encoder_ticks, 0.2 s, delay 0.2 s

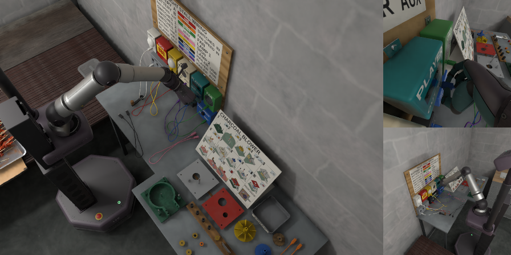R joints 27 49 23 85 92 -46 -26, 681 -233 192, 53 -5 -84, -6 -100 1, 4, tips 15 34 106, 20 60 109, 7 45 63, -10 43 56, -22 42 51. Torso joints 754. Base. Camera 27 -1000 1634, 32 39 -87, 79 -61 1
2360,2604,2308,3014,3090,1530,1753,4,15,34,106,20,60,109,7,45,63,-10,43,56,-22,42,51,754,0,0,2048

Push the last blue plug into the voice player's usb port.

2357,2609,2309,3004,3092,1528,1748,0,21,49,97,22,42,97,7,45,63,-10,44,55,-21,41,51,754,0,0,2048
